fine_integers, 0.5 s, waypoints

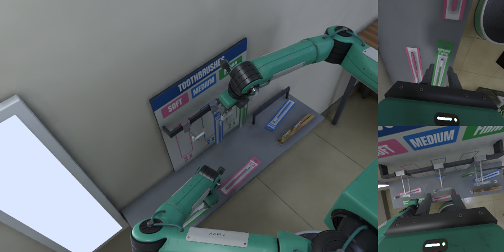R 603 61 412, 37 -1 -93, 0 -100 1, 50. L 526 285 64, 10 15 -98, -100 2 -9, 35. Base. Camera 96 508 1217, 53 -29 -80, -61 -78 -13
60316,6080,41244,30792,9,5882,4951,52596,28532,6358,-20831,21154,564,3480,0,0,0

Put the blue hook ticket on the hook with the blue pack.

60962,5810,41057,30993,60,5120,4744,52597,28410,6357,-20828,21155,565,3480,-5,-23,-2
